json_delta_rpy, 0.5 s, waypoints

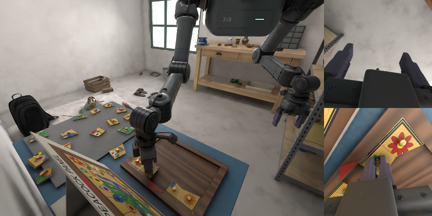R 536 -349 34, 0 1 -100, -93 -38 0, 11. L 200 276 53, 0 0 -100, 0 -100 0, 94. Base. Camera 901 -246 496, -86 -12 -49, -14 99 0

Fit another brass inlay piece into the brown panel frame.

{"right": {"position": {"x": -0.1, "y": -0.5, "z": -0.1}, "rotation": {"roll": -0.1, "pitch": 0.0, "yaw": 0.0}, "grip": 0.31}, "left": {"position": {"x": 0.0, "y": -0.3, "z": -0.1}}, "base": {"forward": 0.0, "left": -0.2, "turn_left": 0.0}}
